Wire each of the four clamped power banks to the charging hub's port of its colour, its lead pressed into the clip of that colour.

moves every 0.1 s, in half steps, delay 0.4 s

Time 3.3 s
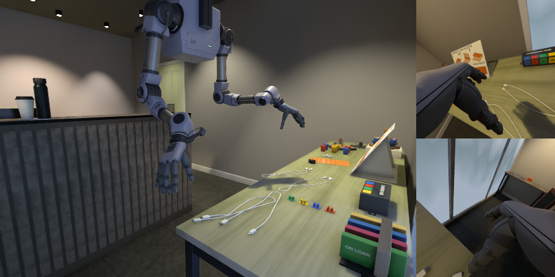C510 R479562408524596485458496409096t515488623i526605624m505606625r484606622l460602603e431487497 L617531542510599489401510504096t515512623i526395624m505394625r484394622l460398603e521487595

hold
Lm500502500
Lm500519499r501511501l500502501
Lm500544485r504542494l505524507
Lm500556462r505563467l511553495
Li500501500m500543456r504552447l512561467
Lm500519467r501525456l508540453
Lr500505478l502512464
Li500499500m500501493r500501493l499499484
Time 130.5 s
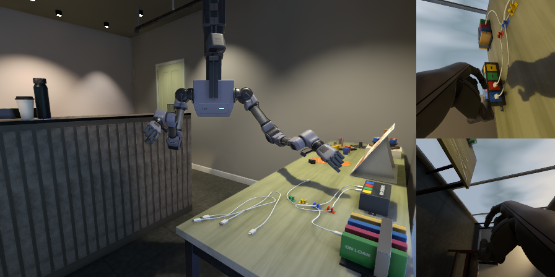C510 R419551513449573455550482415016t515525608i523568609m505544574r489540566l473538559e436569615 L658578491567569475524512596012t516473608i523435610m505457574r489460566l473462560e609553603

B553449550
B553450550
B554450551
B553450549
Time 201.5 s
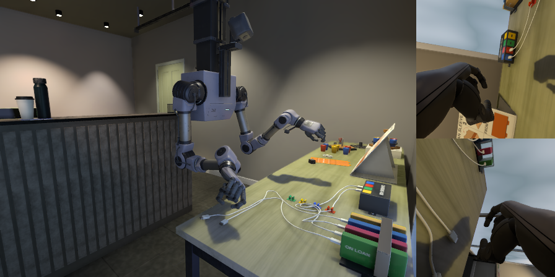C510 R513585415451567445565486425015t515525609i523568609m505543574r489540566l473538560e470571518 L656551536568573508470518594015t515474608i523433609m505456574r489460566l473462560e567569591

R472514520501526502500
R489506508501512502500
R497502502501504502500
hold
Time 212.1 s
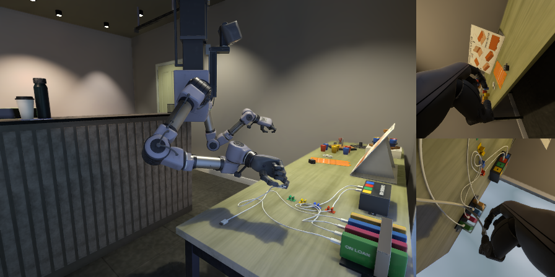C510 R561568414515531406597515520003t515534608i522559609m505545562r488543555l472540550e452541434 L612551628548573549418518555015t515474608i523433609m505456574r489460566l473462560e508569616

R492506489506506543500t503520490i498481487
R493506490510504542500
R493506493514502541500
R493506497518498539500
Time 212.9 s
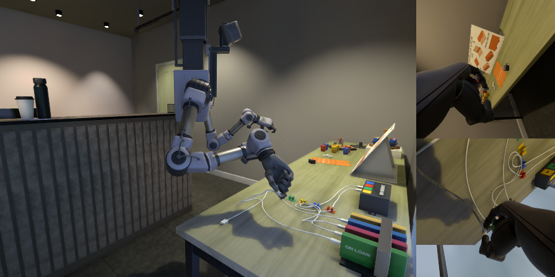C510 R557571408484537408572568514003t515534608i522559609m505545562r488543555l472540550e472553439 L612551628548573549418518555015t515474608i523433609m505456574r489460566l473462560e508569616

R496504512531486530500
R498504514533484526500
R500504514532482521500
R503504518533480519500
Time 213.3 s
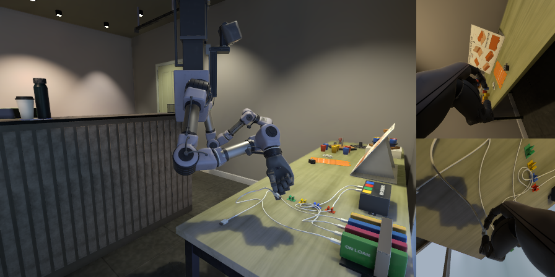C510 R556572409479546414550581531003t515534608i522559609m505545562r488543555l472540550e480550433 L612551628548573549418518555015t515474608i523433609m505456574r489460566l473462560e508569616

R505504521536480516500
R506504523538478512500
R506504523539478510500
R507504524538478505500
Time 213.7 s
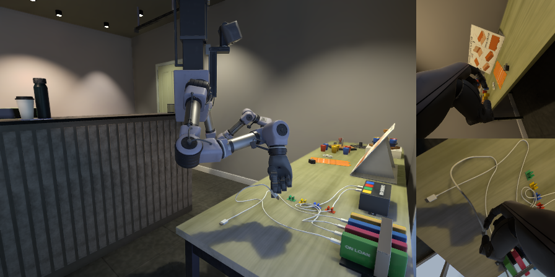C510 R555574412479561423529579554003t515534608i522559609m505545562r488543555l472540550e483539423 L612551628548573549418518555015t515474608i523433609m505456574r489460566l473462560e508569616

R510504525538476502500
R510504525539476500500
R513504525539476497500
R514504527537476493500
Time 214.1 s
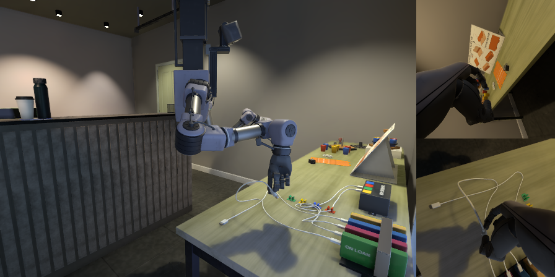C510 R557575418485578439511563577003t515534608i522559610m505545562r488543555l472540550e485525414 L612551628548573549418518555015t515474608i523433609m505456574r489460566l473462560e508569616

R515506528537476491500
R514506527537476486500
R516504526536476485500
R514504524535478483500
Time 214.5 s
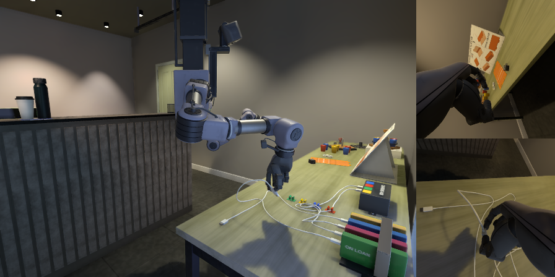C510 R559576424495592461495539592003t515534608i522559610m505545562r488543555l472540550e487515409 L612551628548573549418518555015t515474608i523433609m505456574r489460566l473462560e508569616

R516506526533478481500t504518491i499482487
R516508526534478479500t504514493i499484490
R517508527533480477500t504514494i499485491
R517506525532482475500t502509497i499489494
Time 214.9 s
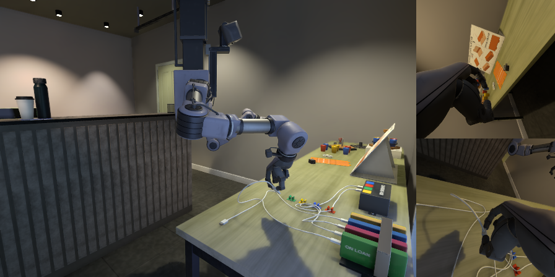C510 R563577431509599486481515597003t515534608i522559610m505545562r488543555l472540550e488512408 L612551628548573549418518555015t515474608i523433609m505456574r489460566l473462560e508569616

R518506522532482475500t502508497i499490494
R518508522530484474500
R519510523528484470500
R518510522529486468500
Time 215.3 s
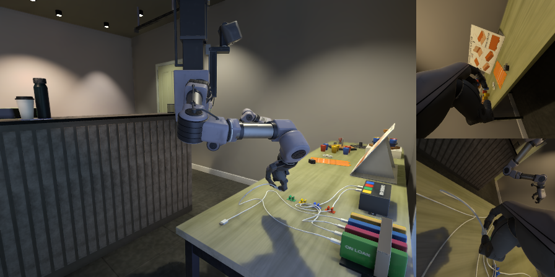C510 R567579438525596514467495594003t515534608i522559610m505545562r488543555l472540550e488516409 L612551628548573549418518555015t515474608i523433609m505456574r489460566l473462560e508569616

R517510520529486468500
R518510519529488468500
R518510519526490467500
R517510517525490466500
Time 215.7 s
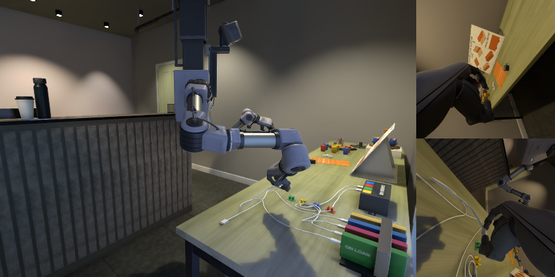C510 R572580443541583538453483587003t515533608i522559610m505545562r488543555l472540550e489523412 L612551628548573549418518555015t515474608i523433609m505456574r489460566l473462560e508569616

R516510516525492466500
R519512516525494466500
R521514519520496469500
R531518530512496479500
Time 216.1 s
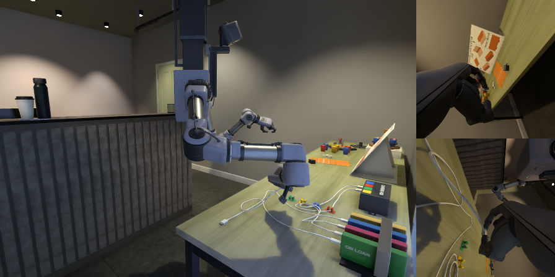C510 R576581448555561557441479578003t515533608i522559610m505545562r488543555l472540550e491531417 L612551628548573549418518555015t515474608i523433609m505456574r489460566l473462560e508569616

R538524540503498490500
R546528548497500500500
R546532551492500506500
R543530548491500509500t502510496i499489493
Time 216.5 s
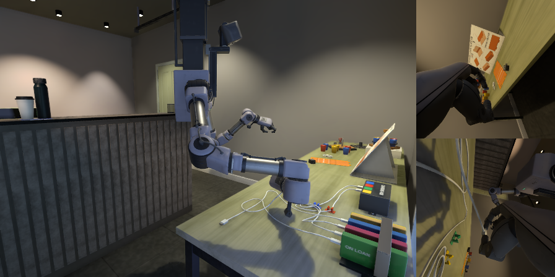C510 R581583453563536568433482572003t515533608i522559610m505545562r488543555l472540550e495540423 L612551628548573549418518555015t515474608i523433609m505456574r489460566l473462560e508569616

R539526541490500510500t502512495i499487492
R533524536490500510500t502514494i499485491
R524520527490502510500t503516492i499484489
R517516517490502507500t503515493i499484490
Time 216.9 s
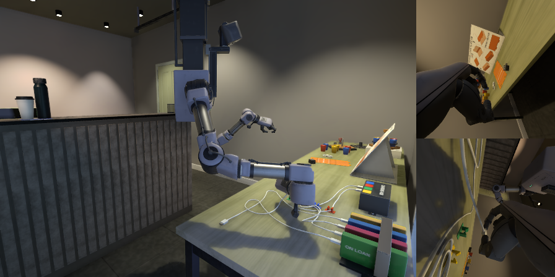C510 R590589463563538568432484572003t515533608i522559610m505545562r488543555l472540550e504549433 L612551628548573549418518555015t515474608i523433609m505456574r489460566l473462560e508569616

R510510510493500505500t502510496i499489493
R505504504t502509497i499490494
R501502502
hold
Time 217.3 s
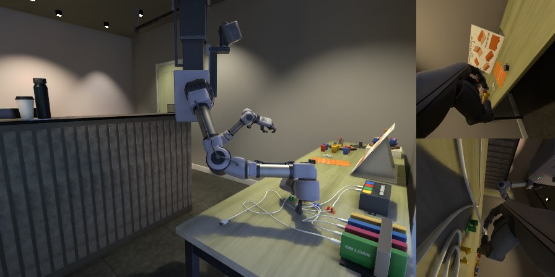C510 R596595470560547565434484573003t515534608i522559610m505545562r488543555l472540550e511553442 L612551628548573549418518555015t515474608i523433609m505456574r489460566l473462560e508569616

hold
R500500500495500503500
R500500500492500506500
R500504503490500510500
R500508503488502511500
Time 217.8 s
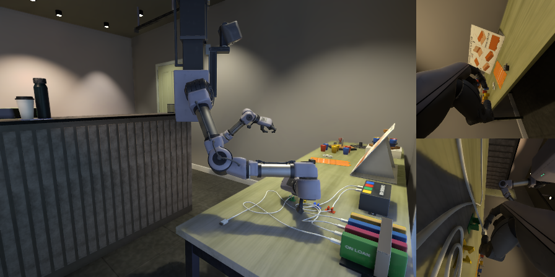C510 R597596471559549564434484573003t515533609i522559610m505545562r488543555l472540550e512554444 L612551628548573549418518555015t515474608i523433609m505456574r489460566l473462560e508569616

R500512503490502510500
R498516501
R500518500
R500516500
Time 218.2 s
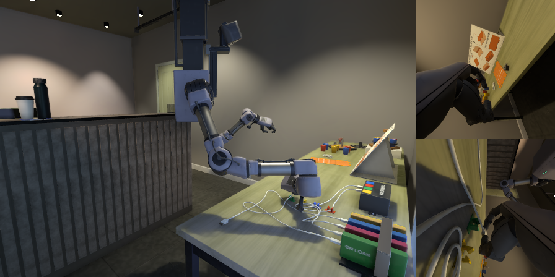C510 R597596471557555561434485574003t515533609i522559610m505545562r488543555l472540550e512554444 L612551628548573549418518555015t515474608i523433609m505456574r489460566l473462560e508569616

R502510503498500501500
R505506504t502510495i499489493
R513502508t503512494i499487492
R522498511t504514493i499485490
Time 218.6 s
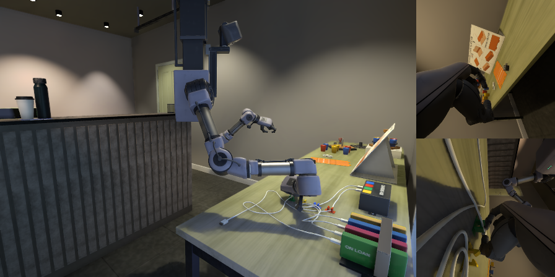C510 R597600471555560558436486575004t515533609i522559610m505545562r488543555l472540550e513555446 L612551628548573549418518555015t515474608i523433609m505456574r489460566l473462560e508569616

R533494516502504499500t504513494i499486491
R540490516502510499500t502509496i499490494
R546486514500518500500t502509496
R554484514500522500500
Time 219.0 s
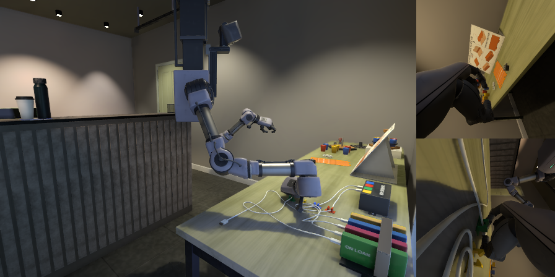C510 R598601472555560558436487575003t514534609i522559609m505545562r488543555l472540550e515556448 L612551628548573549418518555015t515474608i523433609m505456574r489460566l473462560e508569616

R555484515500526500500
R554488518500528500500
R540492516500524500500t502511495i499488493
R527494510500516500500t503513494i499486491
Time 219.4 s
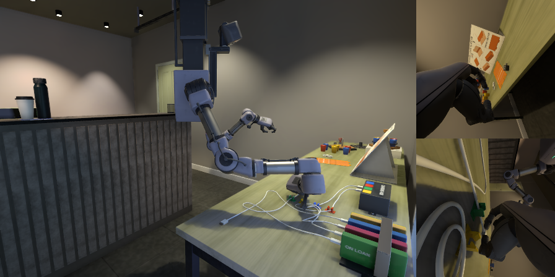C510 R607599475559560554441486580003t515533609i522559609m505545562r488543555l472540550e519556451 L612551628548573549418518555015t515474608i523433609m505456574r489460566l473462560e508569616

R512496504499508498500t503512495i499487492
R504498499t502509496i499490494
hold
hold
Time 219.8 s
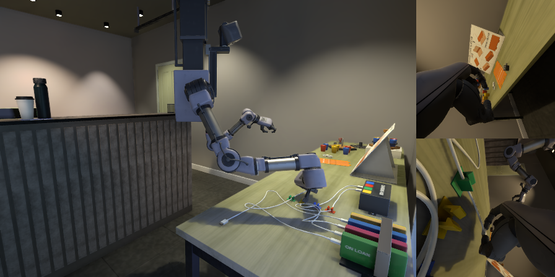C510 R618597478568560542457486589003t515533609i522559609m505545562r488543555l472540550e521557455 L612551628548573549418518555015t515474608i523433609m505456574r489460566l473462560e508569616

hold
hold
hold
R504498499500506500500
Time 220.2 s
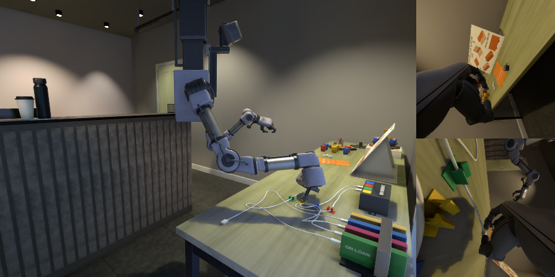C510 R620596479570560539460486591004t515533609i522559609m505545562r488543555l472540550e521557456 L612551628548573549418518555015t515474608i523433609m505456574r489460566l473462560e508569616

R509496499500514497500
R518490497499526496500
R525486497498536494500
R529484496500542493500t502510496
R532484497500544493500t503512494i499487492
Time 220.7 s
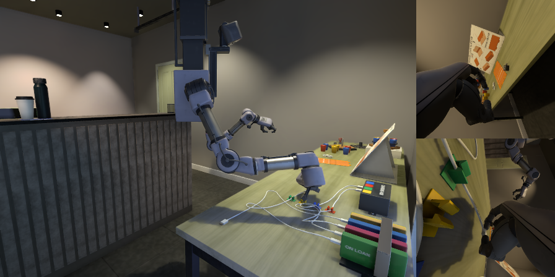C510 R621596478571560537463487592004t515533609i522559609m505545562r488543555l472540550e521557456 L612551628548573549418518555015t515474608i523433609m505456574r489460566l473462560e508569616

R532484497499544491500t503514494i499486491
R532484497499544491500t504516492i499484489
R532484497499544491500t504518491i499482488
R535482497499544491500t504520489i499481486
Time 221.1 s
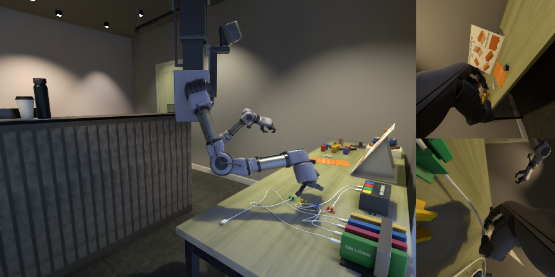C510 R627593477581557516488488599003t515533609i522559609m505545562r488543555l472540550e514561458 L612551628548573549418518555015t515474608i523433609m505456574r489460566l473462560e508569616

R535482497497546492500
R537484496497546492500
R537484496497546492500
R537484496498544494500
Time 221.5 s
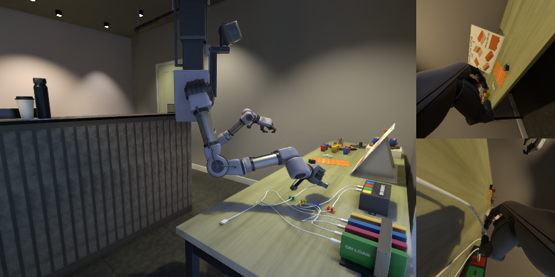C510 R634589475585552489520489597003t515533609i522558609m505545562r488543555l472540550e510565467 L612551628548573549418518555015t515474608i523433609m505456574r489460566l473462560e508569616

R535484497500544493500
R532486497497540492500
R524488500497532495500
R518490502498520497500
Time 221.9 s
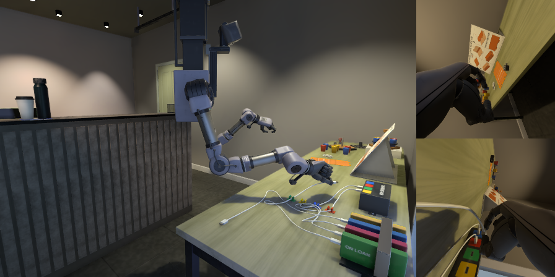C510 R641585472579548461550488586003t515534608i522558609m505545562r488543555l472540550e513568483 L612551628548573549418518555015t515474608i523433609m505456574r489460566l473462560e508569616

R508496501499510498500
R503500500t504516493i499484490
Rt503511495i499489493r500501499
R500500500t502509496i499490494
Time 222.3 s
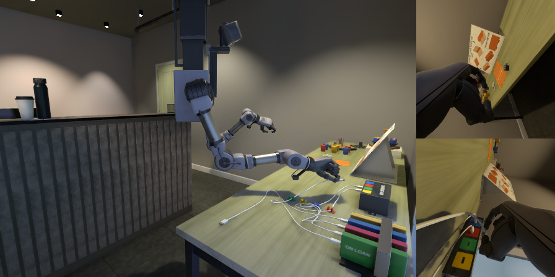C510 R647582471568544442570486570003t515534608i522558609m505545562r488543555l472540550e519566496 L612551628548573549418518555015t515474608i523433609m505456574r489460566l473462560e508569616

Rt502509496r500501500
Rr500499501
hold
hold
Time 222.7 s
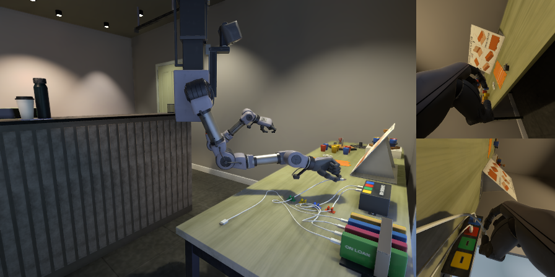C510 R648582471567544440571486569003t515533609i522558609m505545562r488543555l472540550e520565497 L612551628548573549418518555015t515474608i523433609m505456574r489460566l473462560e508569616

R507506495504500502500
R512514489507500507500
R521522481515500514500
R526532474520502518500
R529532472516502516500t502510496
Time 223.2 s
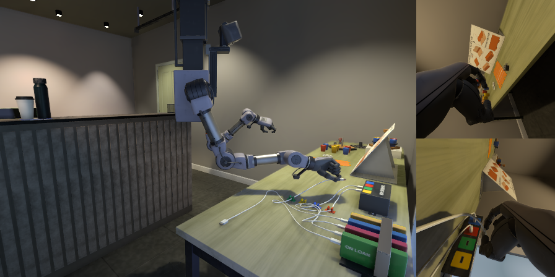C510 R648582471567544440571486569004t515533609i522558609m505545562r488543556l472540550e520565497 L612551628548573549418518555015t515474608i523433609m505456574r489460566l473462560e508569616

R529532475512500514500
R524522478507500507500t503511495i499488493
R519514482i499489494
R512506489t502509496i499490494
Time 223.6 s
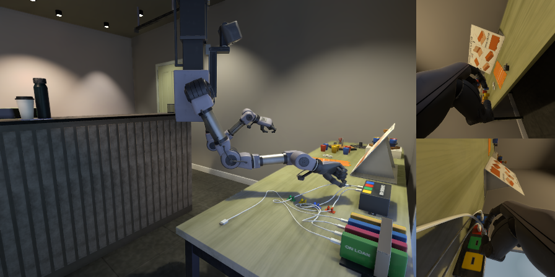C510 R652589467561557445573486566004t515533609i522558609m505545562r488543556l472540550e526563493 L612551628548573549418518555015t515474608i523433609m505456574r489460566l473462560e508569616

R507502495
hold
hold
hold
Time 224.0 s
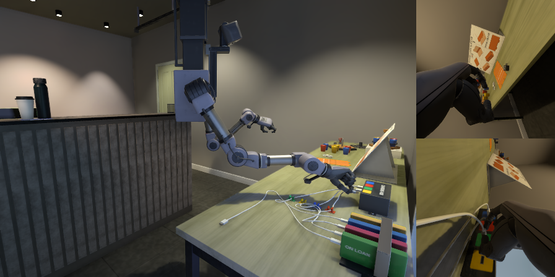C510 R657593462558562447574486566003t515533609i522558610m505545562r488543556l472540550e533559488 L612551628548573549418518555015t515474608i523433609m505456574r489460566l473462560e508569616

R503500498501500502500
R505498497501500504500
R505498497501500504500
R503498498
R503500498501500502500
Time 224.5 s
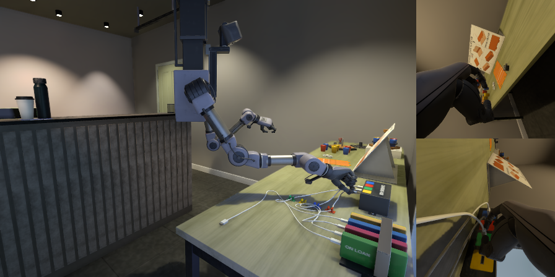C510 R657593462558562448574486566004t515533609i522558609m505545562r488543556l472540550e534558487 L612551628548573549418518555015t515474608i523433609m505456574r489460566l473462560e508569616

R503500498
R505500497
R505500494t503512495i499489493
R507498493t503514494i499487492
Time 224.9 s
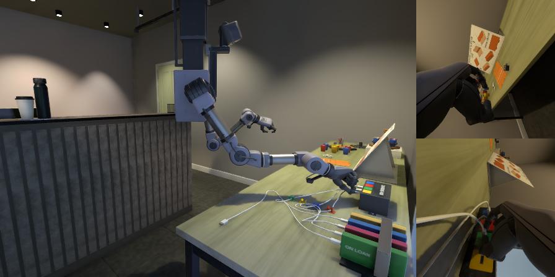C510 R658593461557564448574487566004t515533609i522558609m505545562r488543556l472540550e536557487 L612551628548573549418518555015t515474608i523433609m505456574r489460566l473462560e508569616

Rt503516493i499486491
R507498493t504518491i499484489
Rt504520490i499482488
Rt504521489i499482487
